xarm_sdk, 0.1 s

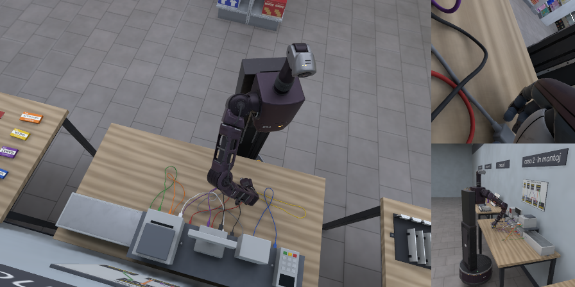R 263 -76 801, -4 25 -97, -98 -19 0, 16, tips 14 20 91, 14 59 92, 5 36 63, -8 34 56, -18 33 50. Base. Camera 631 -369 2210, -42 10 -90, 11 99 6
arm.set_servo_cartesian([262.5, -76.0, 801.2, -179.7, 14.9, -79.1])
arm.set_gripper_position(167)
arm.move_thumb(14.2, 19.5, 90.6)
arm.move_index(13.9, 59.4, 91.7)
arm.move_middle(5.0, 36.5, 62.6)
arm.move_ring(-8.3, 33.6, 55.8)
arm.move_little(-18.2, 32.6, 50.2)
base.move(0.0, 0.0, 0.0)

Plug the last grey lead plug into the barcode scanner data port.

arm.set_gripper_position(91)
arm.move_thumb(14.2, 24.5, 90.6)
arm.move_index(13.9, 54.4, 91.7)
arm.move_middle(4.7, 36.4, 62.0)
arm.move_ring(-8.3, 33.6, 55.9)
arm.move_little(-18.1, 32.6, 50.3)
